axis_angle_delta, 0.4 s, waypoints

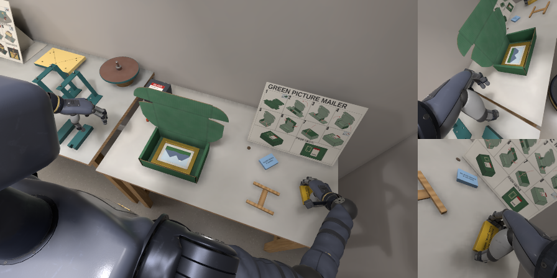R 474 -574 15, 0 1 -100, 96 29 0, 77, tips 15 0 125, 21 92 125, 4 93 125, -13 92 122, -27 91 109. L 386 317 221, -1 0 -100, -76 65 0, 64, tips 15 -7 125, 23 -86 125, 6 -86 125, -10 -40 66, -22 -39 60. Base. Camera 81 -221 885, 51 13 -85, 32 -95 4

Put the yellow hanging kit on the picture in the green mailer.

right position: 0.0 0.0 0.0; gripper: 6.1; thumb: 0.0 1.7 0.1; index: 0.0 -0.9 0.0; middle: 0.0 -0.4 0.0; ring: 0.0 -0.1 0.0; little: -0.1 -0.1 0.1
left position: 0.1 0.0 0.0; gripper: 6.4; thumb: 0.0 0.0 0.0; index: 0.0 0.0 0.0; middle: 0.0 0.0 -0.1; ring: 0.0 -0.1 0.0; little: 0.0 0.0 0.0
base: 0.0 0.0 0.0
